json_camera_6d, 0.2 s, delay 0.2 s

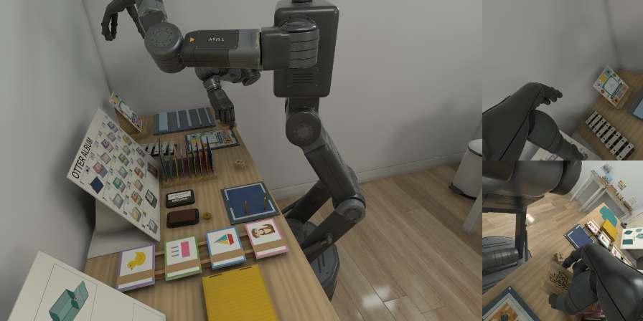R -55 -144 1136, 5 84 54, 52 44 -73, 30, tips 15 15 124, 16 75 125, 6 45 63, -10 42 56, -22 41 51. L -380 -420 968, 4 81 59, 98 7 -16, 96, tips 15 12 123, 21 -106 124, 4 -106 125, -13 -107 122, -28 -104 102. Base. Camera 1419, -5 -84 -54
{"right": {"position": [-0.055, -0.144, 1.136], "rotation": [0.855, -0.314, 0.412, 0.516, 0.441, -0.734], "gripper": 0.030, "thumb": [0.015, 0.015, 0.124], "index": [0.016, 0.075, 0.125], "middle": [0.006, 0.045, 0.063], "ring": [-0.010, 0.042, 0.056], "little": [-0.022, 0.041, 0.051]}, "left": {"position": [-0.380, -0.420, 0.968], "rotation": [0.169, -0.583, 0.795, 0.985, 0.067, -0.161], "gripper": 0.096, "thumb": [0.015, 0.012, 0.123], "index": [0.021, -0.106, 0.124], "middle": [0.004, -0.106, 0.125], "ring": [-0.013, -0.107, 0.122], "little": [-0.028, -0.104, 0.102]}, "base": [0.000, 0.000, 0.000]}

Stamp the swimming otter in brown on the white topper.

{"right": {"position": [-0.055, -0.146, 1.139], "rotation": [0.855, -0.313, 0.413, 0.516, 0.439, -0.736], "gripper": 0.015, "thumb": [0.017, 0.045, 0.117], "index": [0.019, 0.046, 0.117], "middle": [0.006, 0.045, 0.062], "ring": [-0.011, 0.042, 0.056], "little": [-0.022, 0.042, 0.050]}, "left": {"position": [-0.381, -0.422, 0.972], "rotation": [0.169, -0.581, 0.796, 0.985, 0.067, -0.161], "gripper": 0.096, "thumb": [0.015, 0.012, 0.123], "index": [0.021, -0.106, 0.124], "middle": [0.004, -0.106, 0.125], "ring": [-0.013, -0.107, 0.122], "little": [-0.028, -0.104, 0.102]}, "base": [-0.004, 0.021, 0.020]}
